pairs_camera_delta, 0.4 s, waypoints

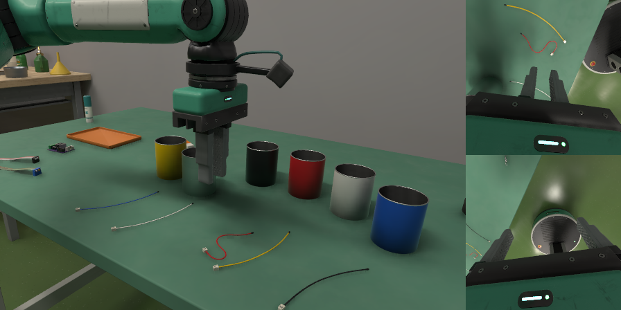R 238 61 86, -3 94 33, 13 33 -94, 110. L -29 23 478, -2 94 33, -53 27 -80, 22. Camera 302, 3 -94 -33

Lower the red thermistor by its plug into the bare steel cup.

R: position x=+0 y=+0 z=+0 rotation rx=+0.1 ry=+0.0 rz=-0.1 | L: position x=-11 y=+77 z=+10 rotation rx=-0.9 ry=+27.2 rz=+9.5
